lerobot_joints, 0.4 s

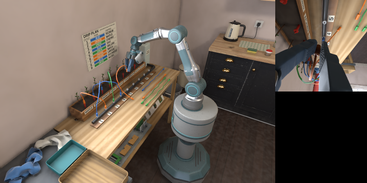R joints 22 23 93 30 66 -93, 591 -105 227, 19 42 -89, -85 52 6, 12. Torso joints 92. Base. Camera 170 1177 1001, 21 -78 -60, -97 -25 -1
{"j1.pos": 22.2, "j2.pos": 23.1, "j3.pos": 92.6, "j4.pos": 30.2, "j5.pos": 66.0, "j6.pos": -92.6, "grip.pos": 13, "t1.pos": 92.3, "forward.pos": 0.0, "left.pos": 0.0, "turn_left.pos": 0.0}

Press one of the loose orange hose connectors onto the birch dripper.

{"j1.pos": 19.7, "j2.pos": 35.7, "j3.pos": 77.1, "j4.pos": 30.1, "j5.pos": 66.8, "j6.pos": -89.1, "grip.pos": 0, "t1.pos": 92.3, "forward.pos": 0.0, "left.pos": 0.0, "turn_left.pos": 0.0}
